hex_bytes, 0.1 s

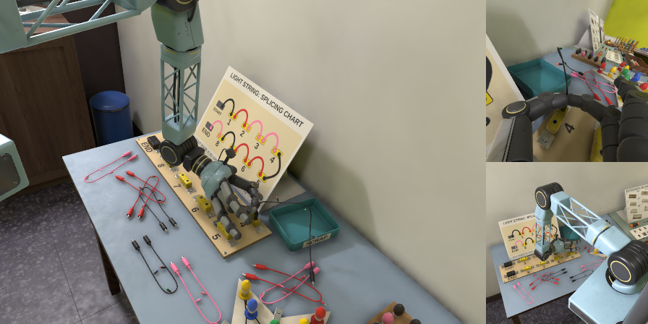R 95 676 679, 81 28 -51, -48 -17 -86, 0, tips 0 -10 158, 30 94 177, 0 7 162, -30 95 176. Base. Camera 751, 5 61 79, 100 -9 0

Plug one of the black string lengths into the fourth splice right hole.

7E67FB802800800800FFF800800800800800800800800800800800800800800800
